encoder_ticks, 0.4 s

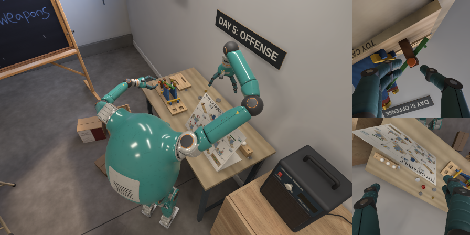R joints 127 71 -79 86 118 -110 -42, 453 -239 429, 0 0 -100, 0 100 0, 126, tips 0 -75 146, 12 74 147, -12 74 147. L joints 35 53 -12 71 -64 39 -7, 649 357 99, 76 -57 -31, 64 60 47, 36, tips 0 27 145, 12 -27 147, -12 -26 146. Torso joints 465. Base. Camera -478 -435 1204, 59 31 -75, 46 -89 -1
3498,2854,1154,3024,3394,793,1566,126,0,-75,146,12,74,147,-12,74,147,2444,2653,1909,2855,1317,2487,1971,36,0,27,145,12,-27,147,-12,-26,146,465,0,0,2048

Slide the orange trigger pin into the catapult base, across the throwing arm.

3500,2855,1155,3024,3394,791,1567,126,0,-75,146,12,74,147,-12,74,147,2551,2787,1749,2910,1167,2542,2257,37,0,26,145,12,-27,147,-12,-26,146,465,0,0,2048
